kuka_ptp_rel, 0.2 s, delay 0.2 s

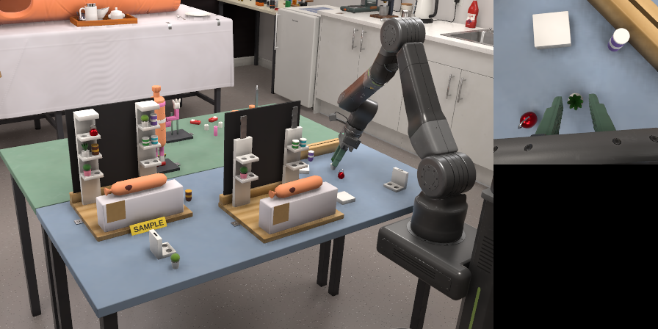R joints 10 45 86 30 41 -83, 583 -72 796, 24 30 -92, 78 -62 1, 36. Torso joints 383. Base. Camera -827 1280 1607, 76 -52 -40, -55 -83 3

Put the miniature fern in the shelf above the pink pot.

PTP_REL {A1 -0.01, A2 0.10, A3 -0.02, A4 0.04, A5 -0.03, A6 -0.03}
